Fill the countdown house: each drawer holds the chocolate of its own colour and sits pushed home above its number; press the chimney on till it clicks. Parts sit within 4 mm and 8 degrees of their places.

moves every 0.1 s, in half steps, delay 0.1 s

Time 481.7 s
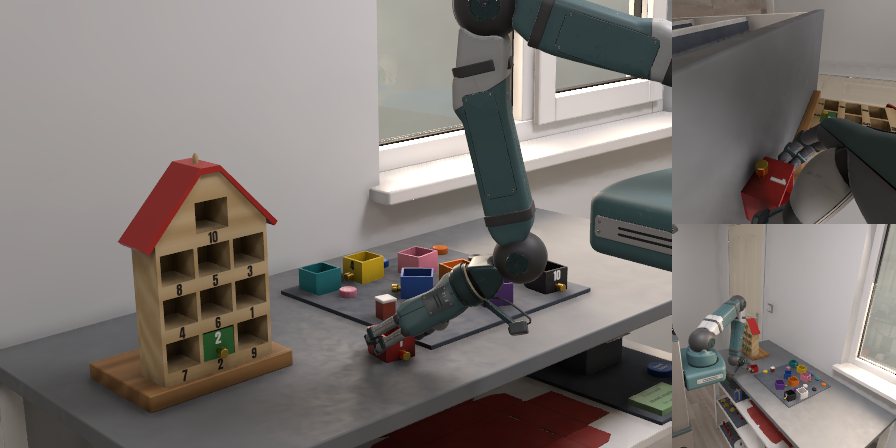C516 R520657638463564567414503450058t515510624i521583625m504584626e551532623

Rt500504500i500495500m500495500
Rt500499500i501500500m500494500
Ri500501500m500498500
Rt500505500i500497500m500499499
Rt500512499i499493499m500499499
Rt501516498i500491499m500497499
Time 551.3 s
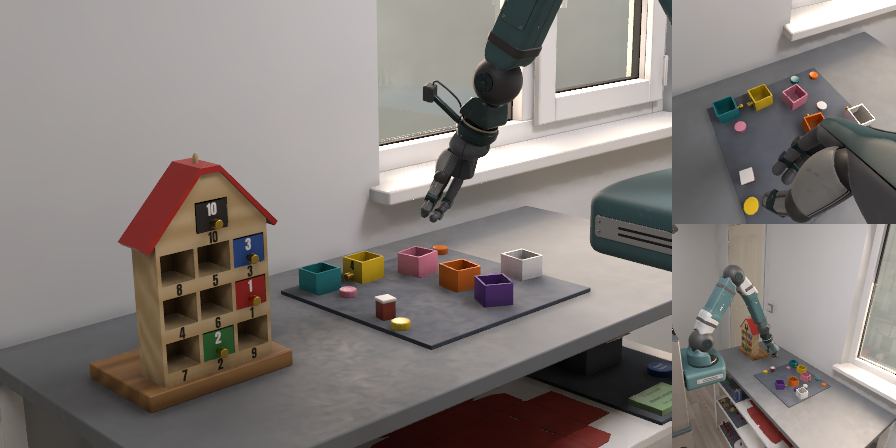C516 R538616678442577474530550581019t515530625i521564625m504564625e597489633

R568528563476572504500
R568530563476572504500
R566530563478572504500
R567532561480570504500
R565532558480570502500
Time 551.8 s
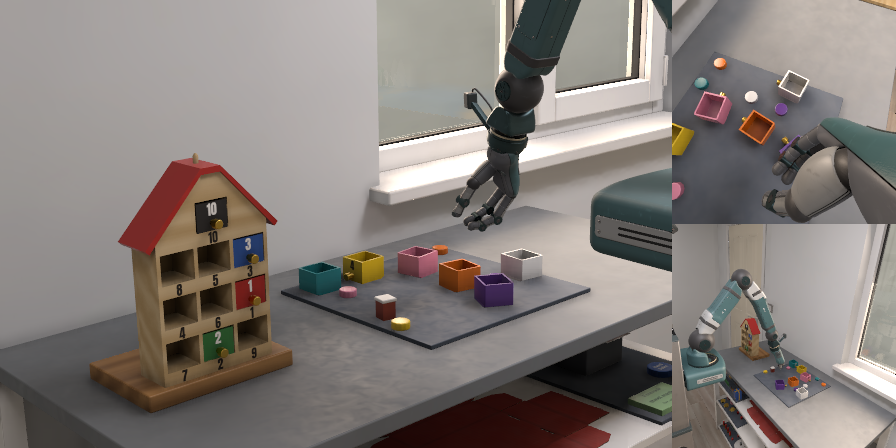C516 R553623693430572498566565539019t515530625i521564625m504564625e598492641

R565532558480570502500
R563532558482570502500
R561534558484570502500
R561534558484570500500
R559534558484570498500
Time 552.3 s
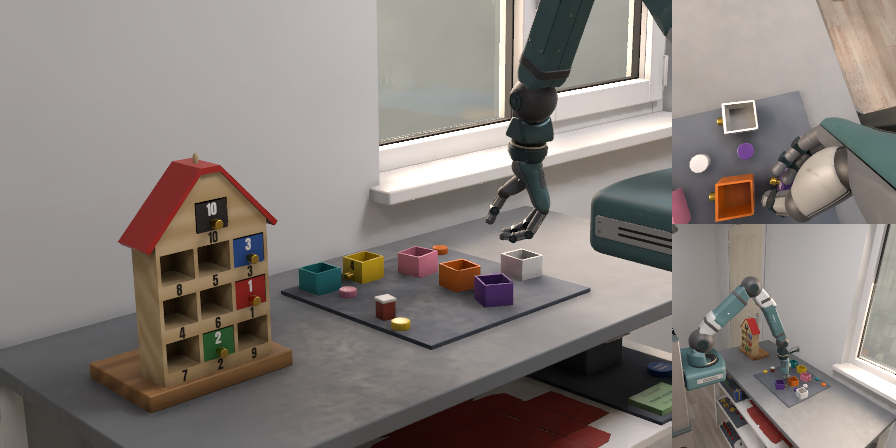C516 R570632710439573531571568480019t515530625i521564625m504564625e601499653

R557534556484568498500
R550534549486562499500
R540532542490552497500
R527526529494534497500
R515520515496518500500
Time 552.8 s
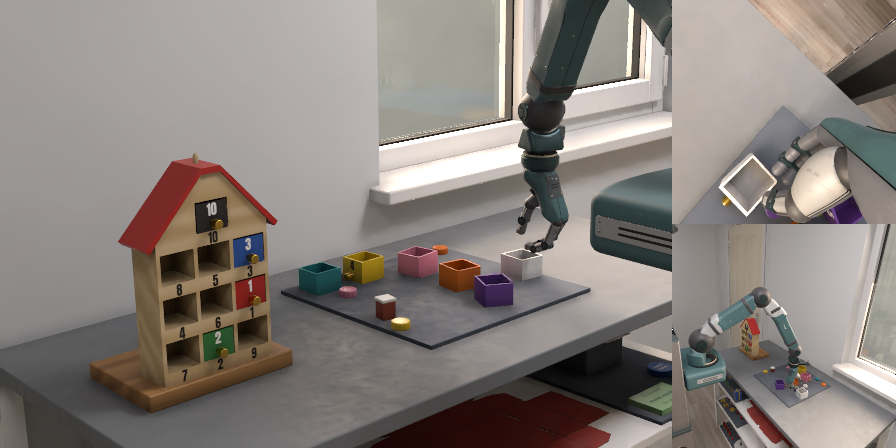C516 R585642724464579549547561436019t515530625i521564625m504564625e604511666

R508510505498508500500
R502502502
hold
hold
R509498487
R518496476500502500500
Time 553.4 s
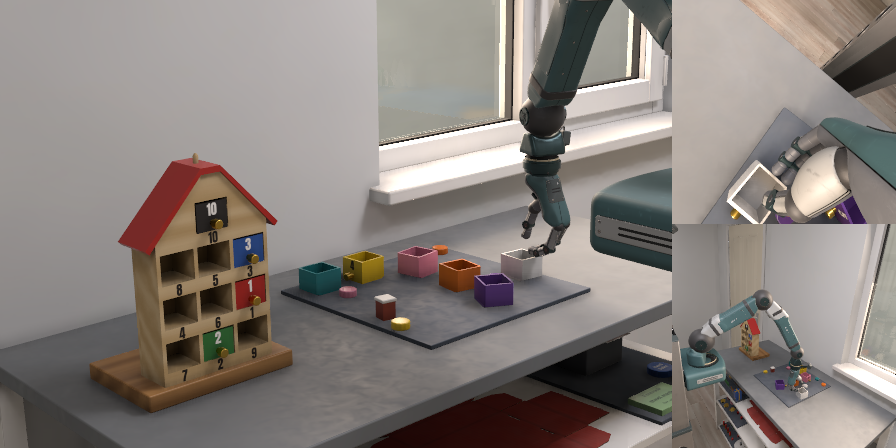C516 R586643725466580550545560434019t515530625i521564625m504564625e605512667

R520492476
R514496483500502500500
R498508504
R484522521500498500500
R482538520
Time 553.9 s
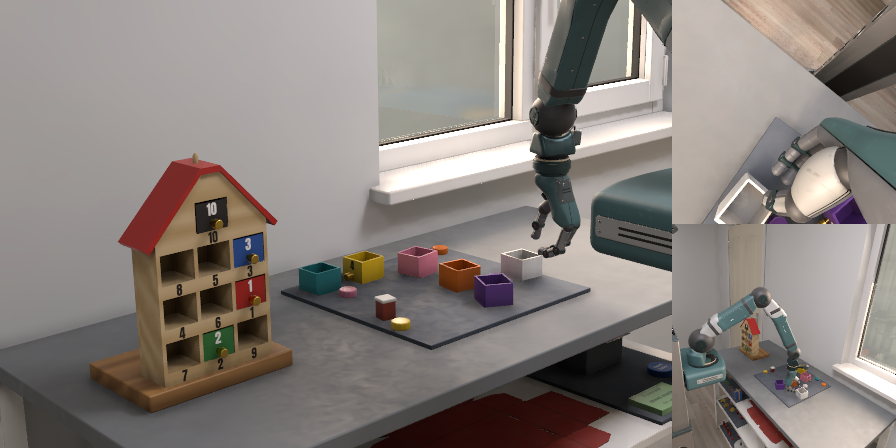C516 R588644722467580551544560433019t515530625i521564625m504564625e605512667

R489548511
R498540504
R500524502
R500512500
hold
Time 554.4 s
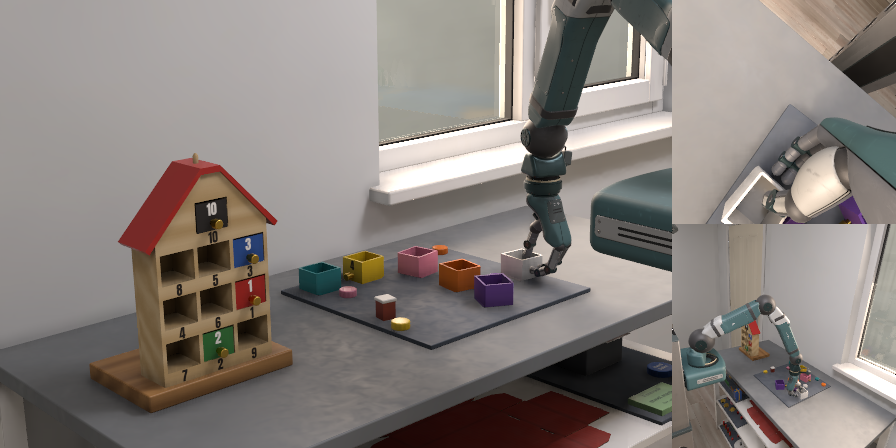C516 R586653724467580550544560434019t515530625i521564625m504564625e603519671

hold
Rt500506500i500495500m500495500
hold
Rt500506500i500495500m500495500
Rt500506500i500495500m500495500
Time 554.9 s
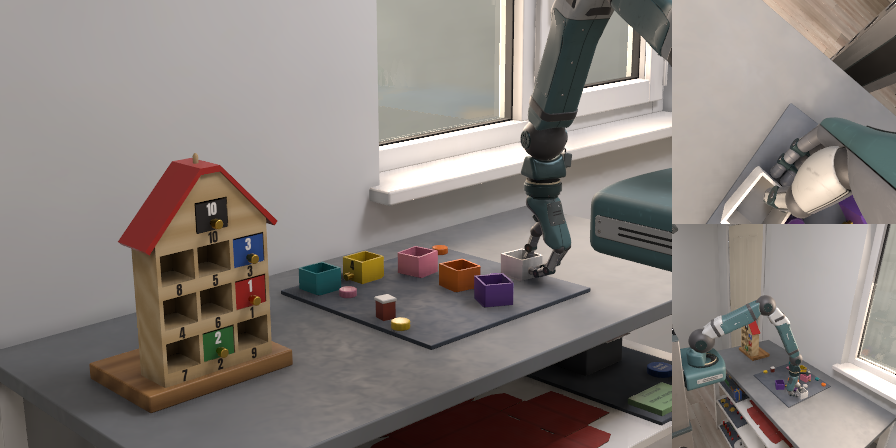C516 R586653724467580550544560434009t515535625i521559625m504559625e603519671

Rt500506500i500495500m500495500
Rt500500499i500499500m500495500
Rm500495500
Rt500505498i500497499m500500499
R500496500t500507499
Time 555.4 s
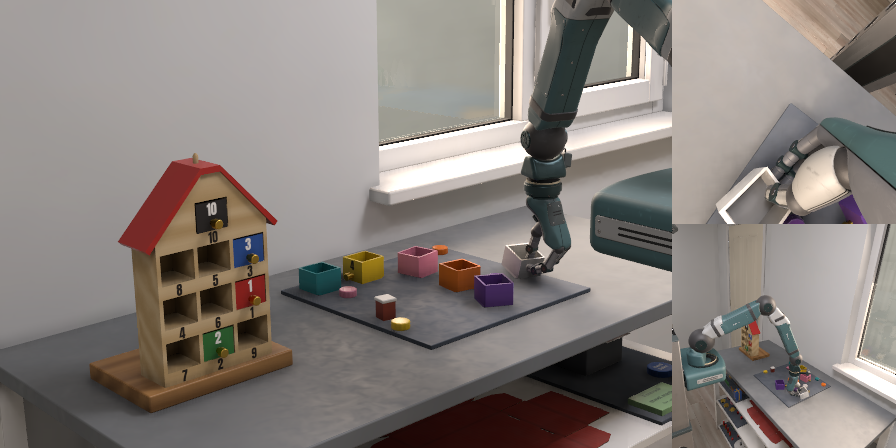C516 R586653724467580550544560434003t515537624i521557626m504553626e603519671

R500478500
R500460500t500504500
R500460498m500498499
R500468498
R500482502
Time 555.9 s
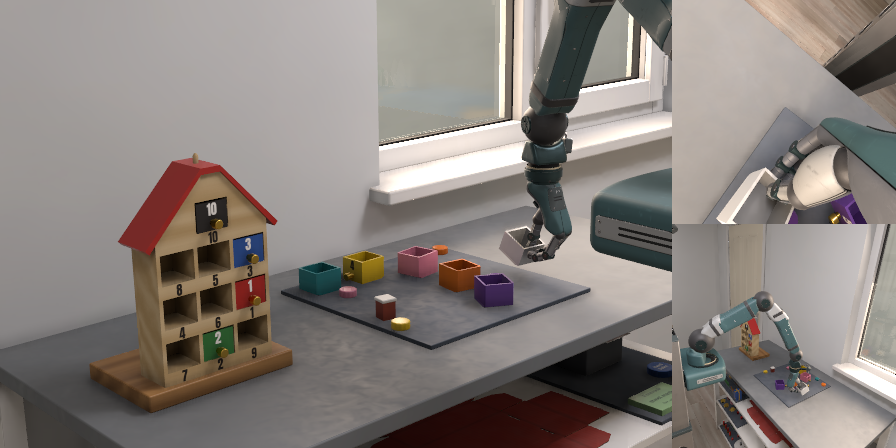C516 R586646724467580550544560434001t515540625i521556626m504556625e604514668

hold
hold
hold
R490496497500488500500
R480494494500474500500
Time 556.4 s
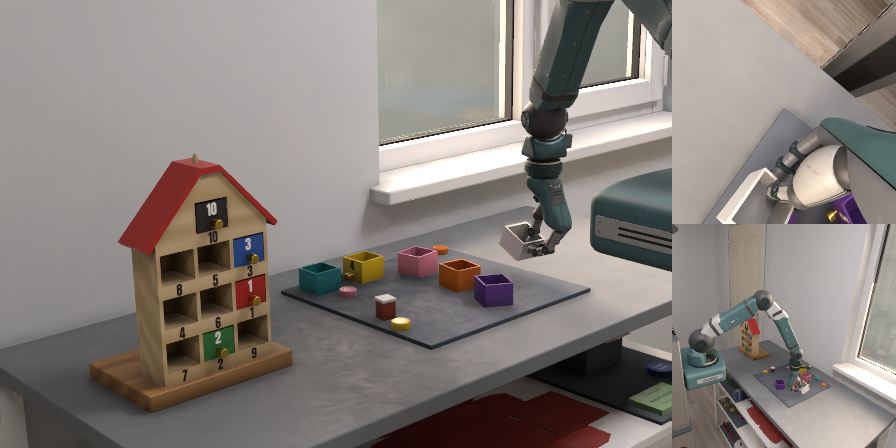C516 R585644724465580549547560435001t515540625i521556626m504556625e604513667

R465490491500454500500
R453486489502438500500
R445484491502430500500
R441486490500426500500
R439488490500424500500
